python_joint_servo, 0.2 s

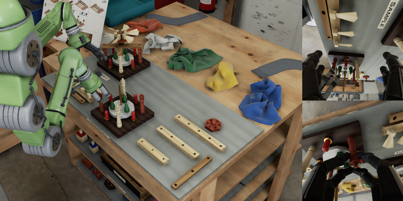R joints -35 -16 22 113 123 120 94, 428 -33 978, 44 -2 -90, 23 97 10, 11, tips 18 -11 145, 18 16 147, -18 6 144, -18 -6 144. L joints 10 -13 58 65 158 140 -48, 492 140 1008, 4 -50 -87, 100 9 0, 126, tips 18 74 147, 18 -74 147, -18 -74 147, -18 74 147. Torso joints 829. Base. Camera -177 -999 1885, 51 57 -64, 73 -68 -2
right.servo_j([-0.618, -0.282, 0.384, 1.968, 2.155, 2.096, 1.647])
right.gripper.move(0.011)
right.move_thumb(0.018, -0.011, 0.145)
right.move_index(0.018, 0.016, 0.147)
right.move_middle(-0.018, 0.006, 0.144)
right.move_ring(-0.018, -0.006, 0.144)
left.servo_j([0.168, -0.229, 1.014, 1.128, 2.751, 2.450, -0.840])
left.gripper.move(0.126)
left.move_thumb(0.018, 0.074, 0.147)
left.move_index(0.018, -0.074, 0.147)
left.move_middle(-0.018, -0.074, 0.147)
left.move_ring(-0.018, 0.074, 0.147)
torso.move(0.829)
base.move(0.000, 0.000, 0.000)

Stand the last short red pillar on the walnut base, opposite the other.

right.servo_j([-0.620, -0.285, 0.377, 1.971, 2.161, 2.084, 1.659])
right.gripper.move(0.013)
right.move_thumb(0.018, -0.013, 0.145)
right.move_index(0.018, 0.016, 0.146)
right.move_middle(-0.018, 0.006, 0.143)
right.move_ring(-0.018, -0.006, 0.143)
